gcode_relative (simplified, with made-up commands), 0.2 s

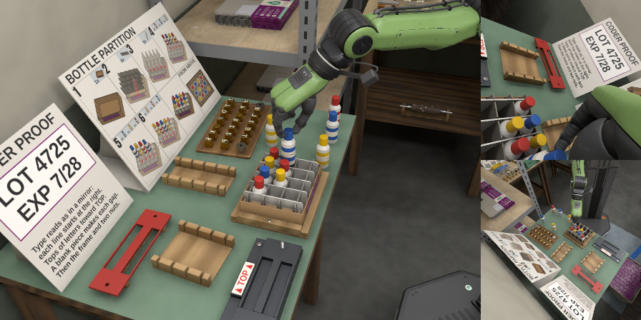R 499 -253 148, 2 -21 -98, 100 4 1, 6, tips 15 33 124, 16 62 125, 6 45 63, -10 43 56. Base. Camera 808 456 688, -22 -75 -62, -95 31 -5

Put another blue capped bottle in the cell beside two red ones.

G91 G1 X-0.7 Y0.3 Z-9.1 A0.0 B0.0 C0.3 S0.0
